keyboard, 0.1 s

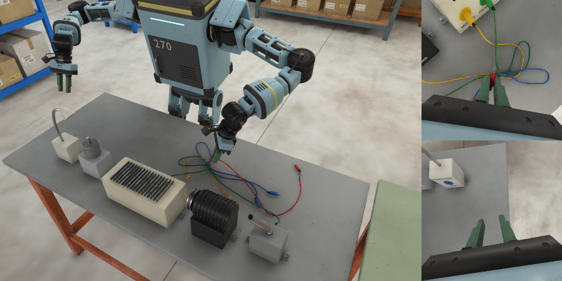R -685 735 1213, -14 91 -39, -94 0 34, 32. L 4 815 832, -33 94 -4, -11 1 99, 10. Base. Camera 911, -1 66 75, 100 1 0

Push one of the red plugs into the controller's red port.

L> a18 s1 q4 x10
